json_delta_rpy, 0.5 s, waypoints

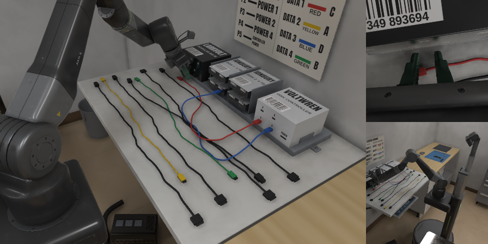R 676 346 23, 44 -2 -90, -5 -100 0, 23. Base. Camera 114 -567 575, 41 69 -59, 86 -51 1

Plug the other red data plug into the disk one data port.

{"arm": {"position": {"x": -3.6, "y": 0.1, "z": -6.8}, "rotation": {"roll": -0.3, "pitch": 1.1, "yaw": -0.5}}, "base": {"forward": 0.1, "left": 0.0, "turn_left": 0.0}}
